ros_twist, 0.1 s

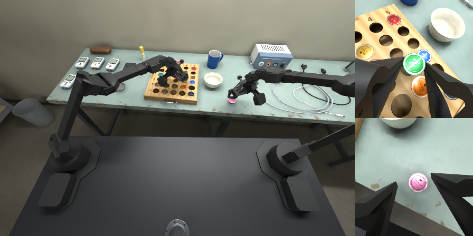R 398 -297 913, 29 20 -94, 57 -82 0, 61. L 521 -33 927, 35 -54 -76, -84 -54 0, 36. Camera -137 1 1493, 55 1 -84, 1 -100 0

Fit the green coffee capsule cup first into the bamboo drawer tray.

right_twist: {linear: {x: -0.008, y: -0.004, z: -0.015}, angular: {x: 0.00, y: 0.00, z: 0.00}}
right_gripper: {position: 0.061}
left_twist: {linear: {x: 0.001, y: -0.006, z: 0.004}, angular: {x: -0.03, y: -0.02, z: 0.00}}
left_gripper: {position: 0.031}
